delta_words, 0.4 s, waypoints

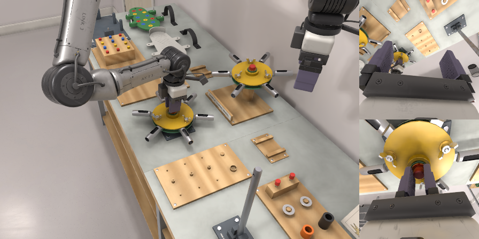R -21 671 791, -4 100 -1, 42 1 -91, 21. L 281 381 566, 0 100 0, -37 0 -93, 94. Base. Camera 756, 0 68 73, 100 0 0

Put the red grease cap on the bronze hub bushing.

R down 5 close 21 L right 0 B500500500
